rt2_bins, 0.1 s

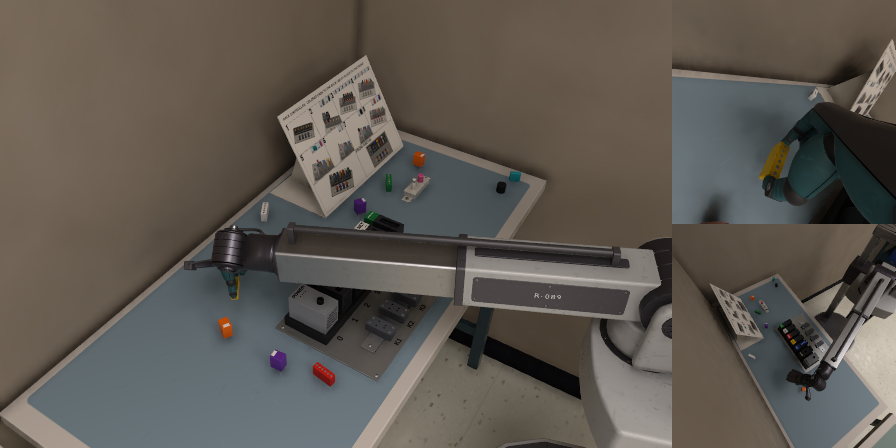R 885 -59 72, 0 0 -100, 31 -95 0, 24, tips 15 14 122, 15 74 123, 7 32 72, -8 28 66, -17 31 57. Base. Camera 422 902 1142, 18 -74 -65, -97 -25 1

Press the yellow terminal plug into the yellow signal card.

0 128 128 128 128 128 128 230 128 128 128 128 128 128 128 128 127 128 129 127 128 128 128 128 128 128
